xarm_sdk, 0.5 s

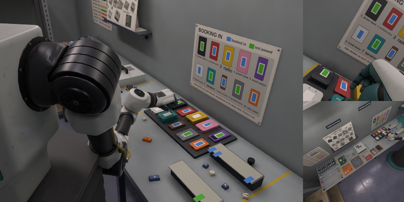R 614 -286 76, 45 -31 -83, 52 -66 53, 9, tips 15 30 124, 16 64 126, 6 43 74, -10 40 66, -21 39 60. Base. Camera -338 -344 634, 86 13 -49, 15 -99 1
arm.set_servo_cartesian([613.5, -285.7, 76.1, 147.3, -7.8, 43.3])
arm.set_gripper_position(77)
arm.move_thumb(15.0, 29.7, 124.1)
arm.move_index(15.7, 63.5, 125.5)
arm.move_middle(6.5, 43.4, 74.0)
arm.move_ring(-9.7, 40.5, 66.0)
arm.move_little(-21.3, 39.1, 59.6)
base.move(0.0, 0.0, 0.0)

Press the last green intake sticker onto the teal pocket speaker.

arm.set_servo_cartesian([609.0, -279.1, 62.6, 171.5, -9.0, 39.8])
arm.move_thumb(15.1, 29.5, 124.9)
arm.move_index(15.6, 63.7, 125.6)
arm.move_middle(6.4, 43.4, 74.1)
arm.move_ring(-9.7, 40.5, 66.1)
arm.move_little(-21.5, 39.2, 59.8)
base.move(0.1, 0.1, 0.0)
